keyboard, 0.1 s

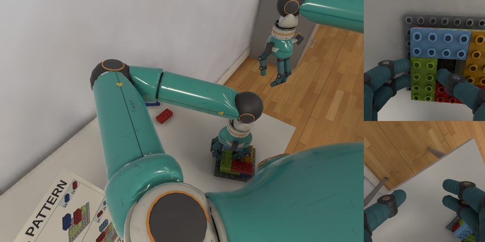R 278 478 557, 2 100 -6, 40 -7 -91, 45, tips 0 -32 145, 12 31 147, -12 31 147. L 116 591 318, -6 100 2, 97 6 -24, 31, tips 0 23 144, 12 -25 146, -12 -25 146. Base. Camera 640, -4 79 62, 100 5 0

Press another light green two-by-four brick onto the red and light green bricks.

L> r10 w1 x1
